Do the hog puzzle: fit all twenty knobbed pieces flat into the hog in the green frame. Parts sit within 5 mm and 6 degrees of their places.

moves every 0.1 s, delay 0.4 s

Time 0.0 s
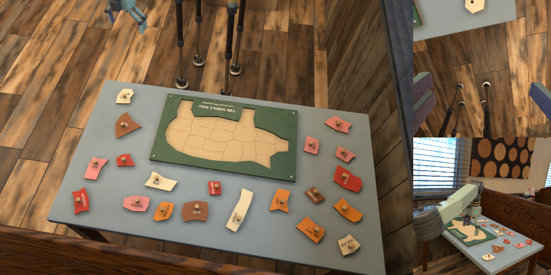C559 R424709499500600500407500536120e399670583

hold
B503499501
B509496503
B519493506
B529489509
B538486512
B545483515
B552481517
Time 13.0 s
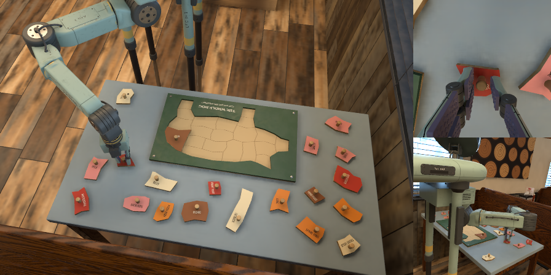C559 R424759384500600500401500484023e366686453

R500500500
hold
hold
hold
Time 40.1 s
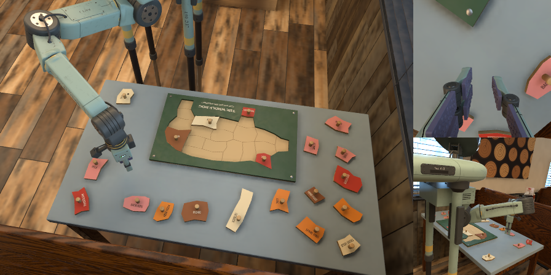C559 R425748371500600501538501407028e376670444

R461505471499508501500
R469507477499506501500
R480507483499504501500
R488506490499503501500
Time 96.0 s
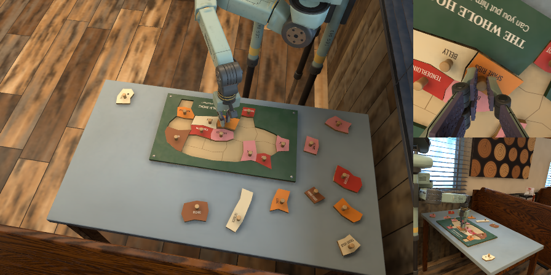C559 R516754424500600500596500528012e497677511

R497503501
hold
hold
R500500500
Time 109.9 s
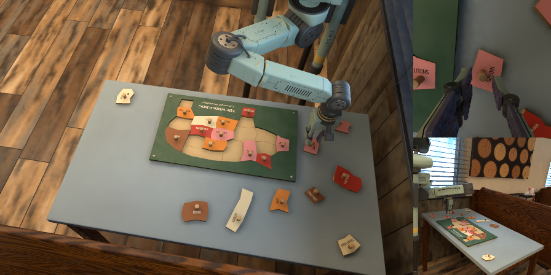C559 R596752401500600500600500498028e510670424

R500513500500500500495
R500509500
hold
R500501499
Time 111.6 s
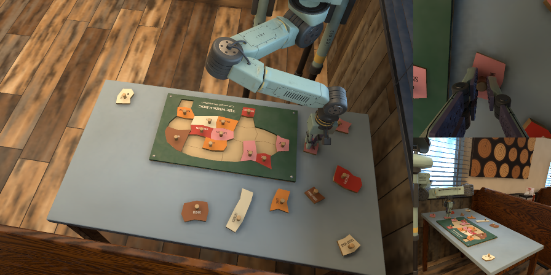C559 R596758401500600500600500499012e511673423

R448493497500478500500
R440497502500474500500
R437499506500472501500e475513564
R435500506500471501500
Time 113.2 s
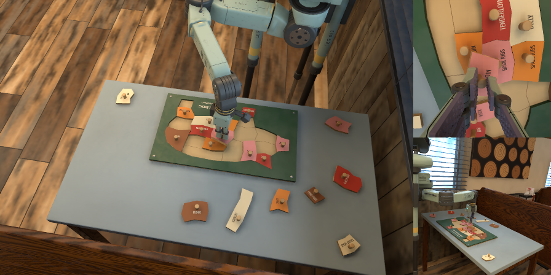C559 R507746404501600500526500597012e492681494

R491512499500496501500
R498518499
R500520499
R500513500
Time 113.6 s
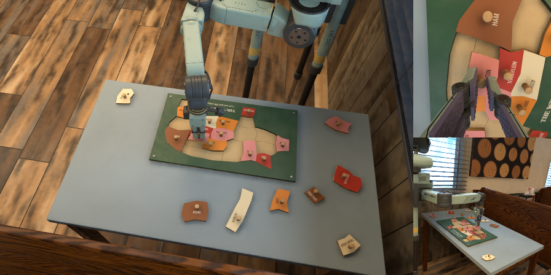C559 R490746404501600500500500600012e492682495

hold
hold
hold
R500495499505500500500
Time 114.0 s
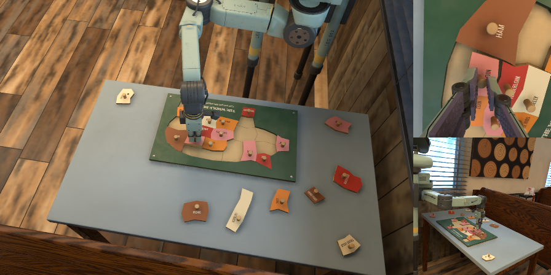C559 R488754404500600500497500600012e491686494

R500491499510501500500
R501493498512502500500
R501499498512502500500
R500502498512502500500
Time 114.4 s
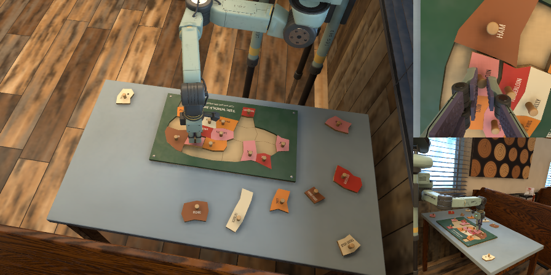C559 R488754404500600501497499600012e491685493

R500502498512502501500
R500502499
R501502500502500500500
R500501501
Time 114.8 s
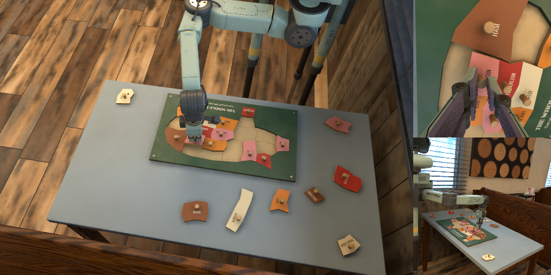C559 R488752403501598518499482598012e490681481

hold
hold
R500501500
R500504500
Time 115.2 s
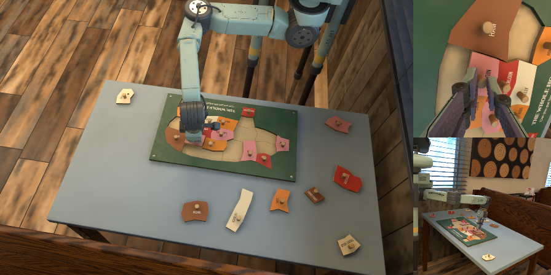C559 R488752403501597526501474597012e490681477

R500506500
R500506500
R500505501
R500504501
R500502501
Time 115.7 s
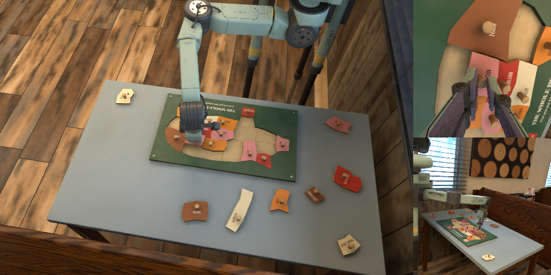C559 R488753403501597526501474597012e490681477

hold
hold
hold
R500500500500500500510
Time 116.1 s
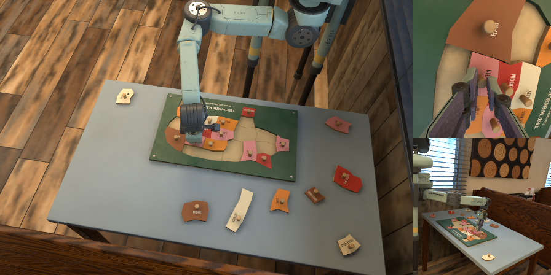C559 R488756404501597526501474597012e490683477

R500500500500500500509
hold
hold
hold
hold
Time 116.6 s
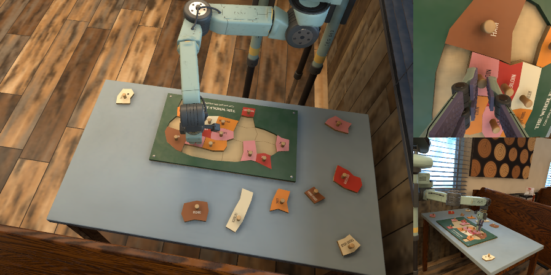C559 R488756404501597526501474597017e490683477

R500489499500500500506
R501479497
R506480489
R512489478
R518496465499500500500
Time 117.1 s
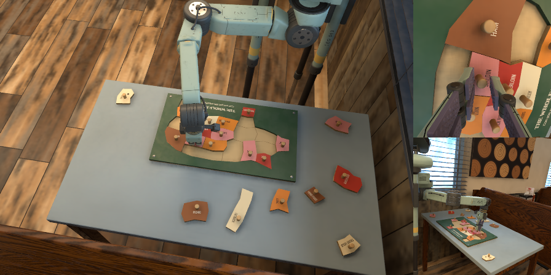C559 R488756404501597526501474597021e490683477

R522498456496500500500e503507464
R526499449495500500500
R528500444494500500500
R529501443494500500500
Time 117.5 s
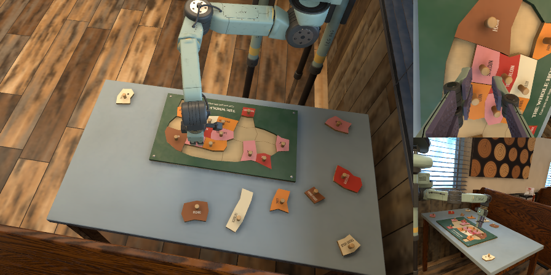C559 R492748397501597526501474597027e491679469

R530500442494500501500
R529500443494500501500
R529500442494500500500
R527502445494501500500
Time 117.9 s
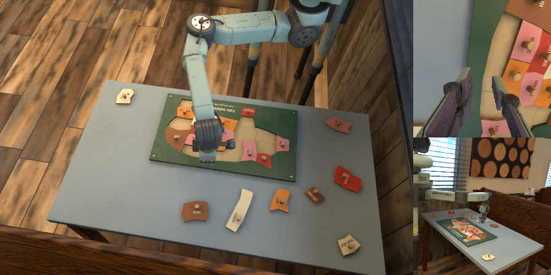C559 R502748375501598519501481598027e495682450

R526503448494501501500
R522505457494500501500
R517506466494500500500
R511507476494500500500
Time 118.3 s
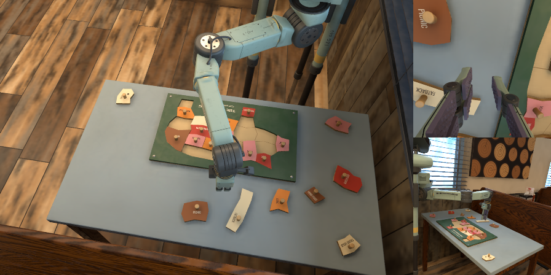C559 R515748351501599512501488599027e503684431

R506506485494500501500
R503504493
R500502498498500500500
hold
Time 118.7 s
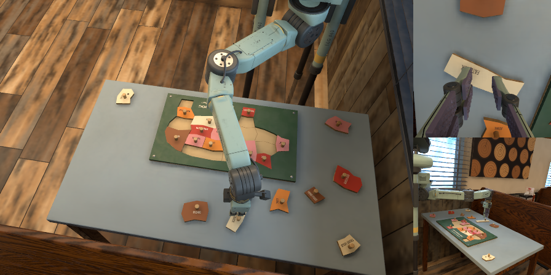C559 R523750333501600505502495600027e511686420

hold
R500507500
R500515500
R500517500
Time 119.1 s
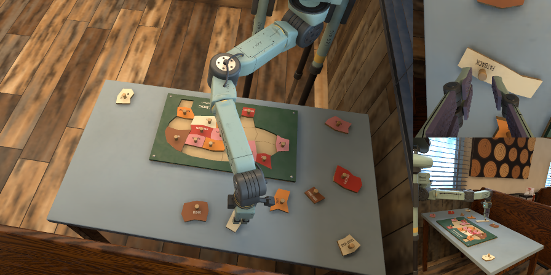C559 R525752331500600500502500600027e511687420

R500513500500500500496
R500508500
R500505500
hold
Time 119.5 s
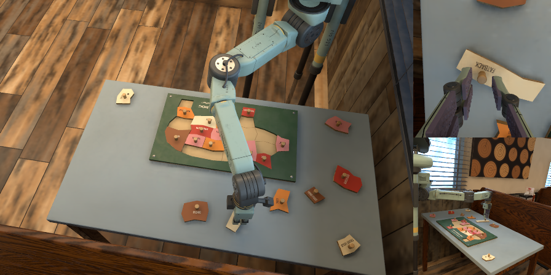C559 R524756331500600500502500600027e511689420

hold
R500500500500500500485
hold
R500500500
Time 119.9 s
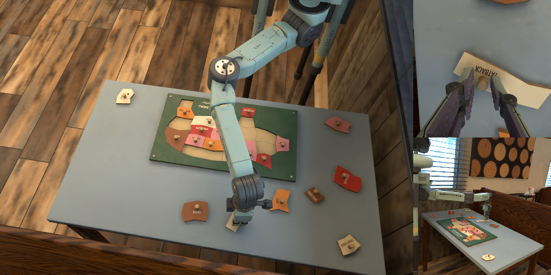C559 R525759331500600500502500600023e511691420

hold
hold
R500500500500500500495
hold
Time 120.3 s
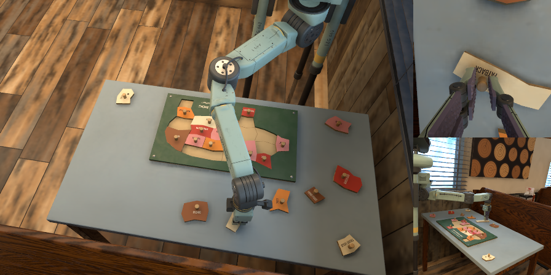C559 R525759331500600500502500600013e511691420

hold
R499484501
R498470503500502500500
R494468510500507500500
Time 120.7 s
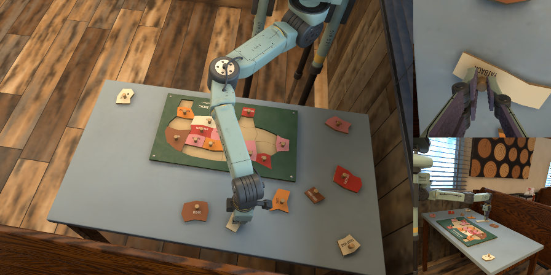C559 R525759331500600500502500600012e511691420

R488478520500512500500
R480488531500519500500
R475492540500525499500
R471496547501529499500
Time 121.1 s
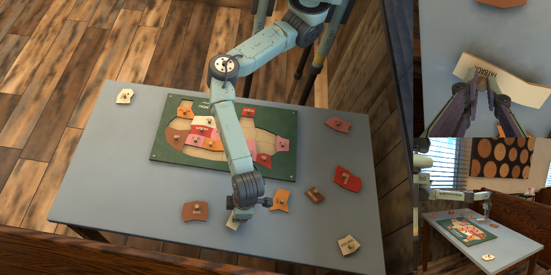C559 R524753331500600500503500600012e510687421

R468499551501532499500
R467500552501533500500
R468500552501533500500
R469500551501533499500
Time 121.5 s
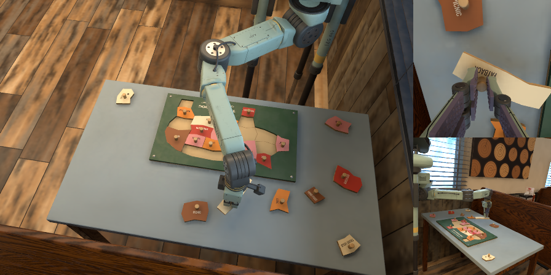C559 R517746343500600499528501596012e502683433

R468501551501533499500e490501552
R470500548501530500500e494499548
R473501544501527500500
R478501536500523500500
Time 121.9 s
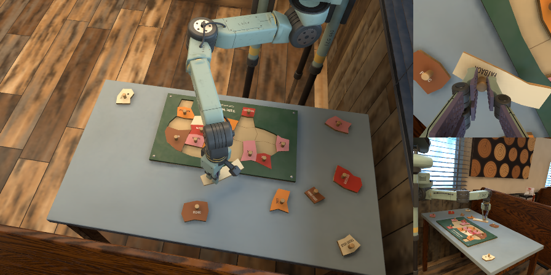C559 R504746365499600499569501573012e493680455

R484502525500516500500
R490506515501510500500
R495512507
R499518502
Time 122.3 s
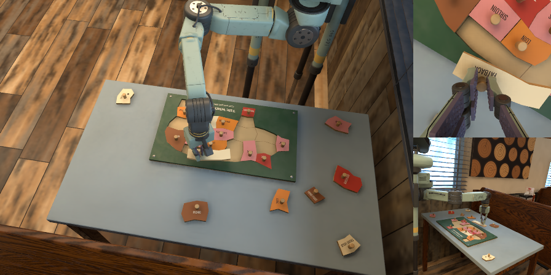C559 R490746387500600500595500531012e491679480

R500520500500500500500
R500514500
hold
hold
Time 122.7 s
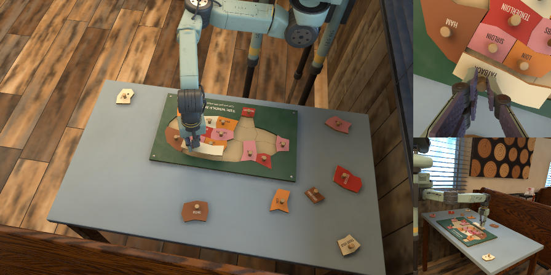C559 R486749393500600500598500519012e491681483

hold
R500501500
R500504500
R500506500
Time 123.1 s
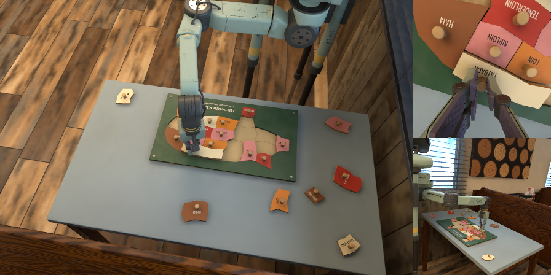C559 R486754393500600500598500519012e490683483

R500506500
R500505500
R500505500500501500500
hold
hold
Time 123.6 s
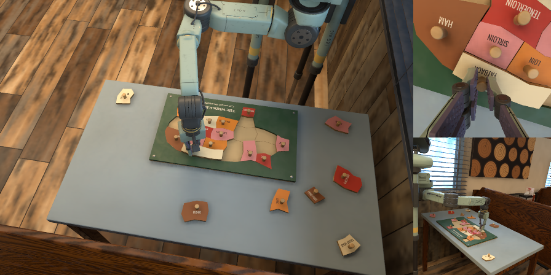C559 R486756393500600500598500519012e490684483

R500500500500500500510
R500500500500500500509
hold
hold
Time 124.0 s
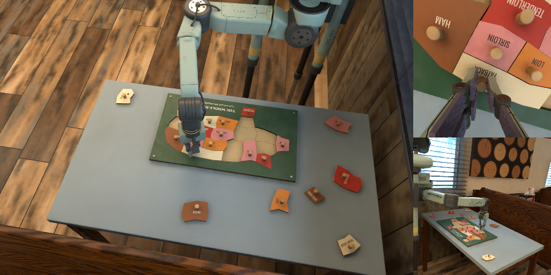C559 R486757393500600500598500518012e490684483

hold
hold
R500486499500500500507
R500474497
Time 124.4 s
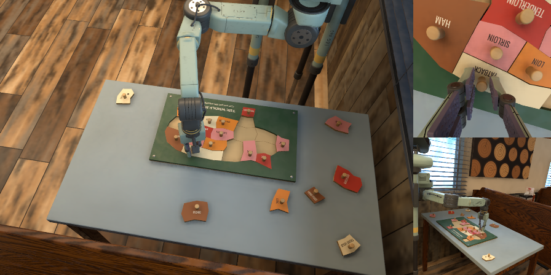C559 R486757393500600500598500518021e490684482

R501475488
R502487476
R503495461
R504497451500501500500
R506499444
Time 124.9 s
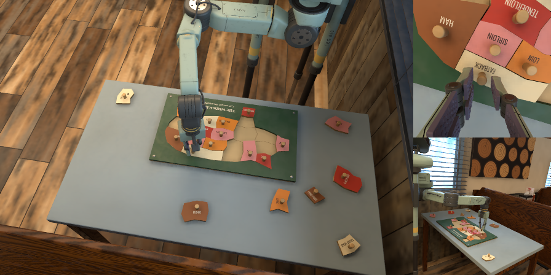C559 R486751392500600500598500518028e491681481

R506500439
R506502439499501501500
R505502443
R504504453
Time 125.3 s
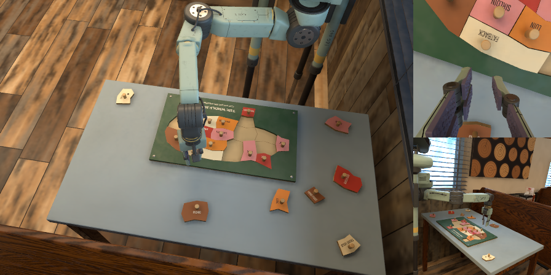C559 R487748378500600500598500518028e491681468

R503506462
R502508474
R501507484
R500505492
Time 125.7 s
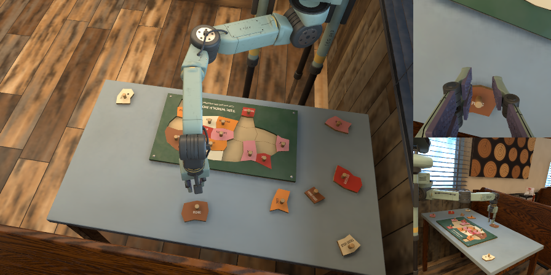C559 R490749351500600500599499516028e499683438

R499502497500501500500
R500500500
hold
R500501500
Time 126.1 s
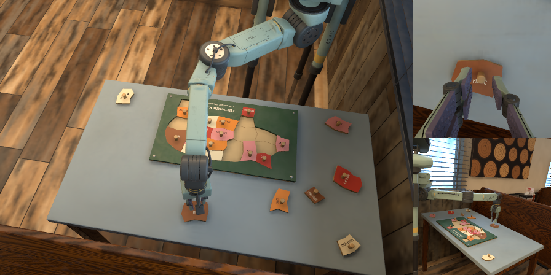C559 R490751341500600500599500516028e504686430

R499508499
R500515499
R500517500
R500513500500500500495
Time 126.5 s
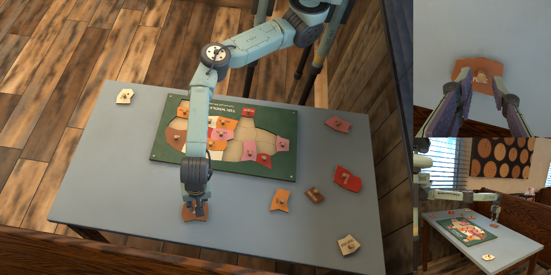C559 R491752340500600500599500515028e504686430

R500508500
R500505500
hold
hold
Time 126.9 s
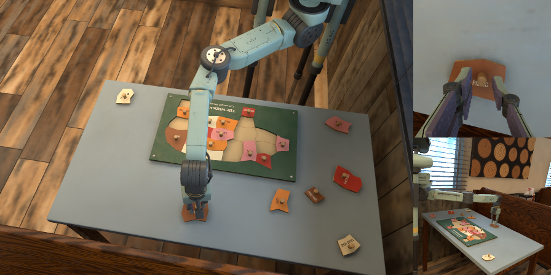C559 R490757340500600500599500515028e504688429

R500500500500500500485
hold
hold
hold
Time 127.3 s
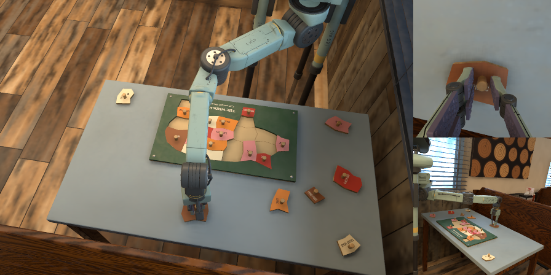C559 R490759340500600500599500515023e504689429

hold
R500500500500500500495
hold
hold
